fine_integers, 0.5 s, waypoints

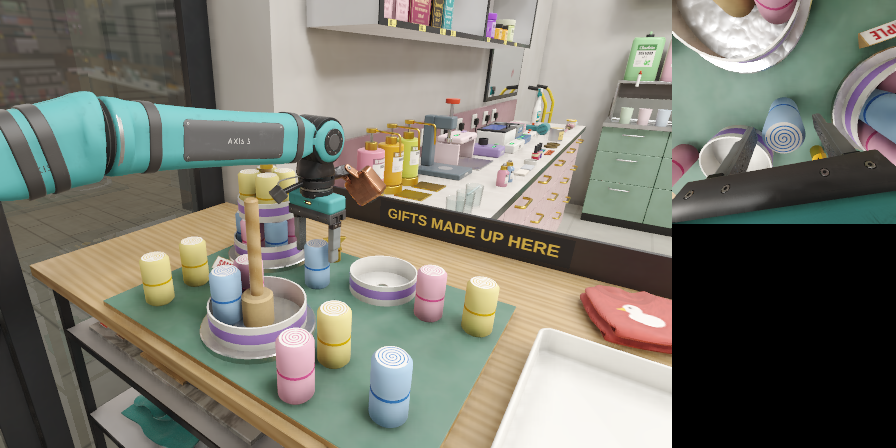R 788 182 93, 0 0 -100, -26 97 0, 77. Camera 384 -461 446, 53 76 -36, 82 -57 1
78766,18240,9309,-4077,31146,-2,7707

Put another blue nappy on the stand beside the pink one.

78774,18202,9370,-4075,31141,-1,4708
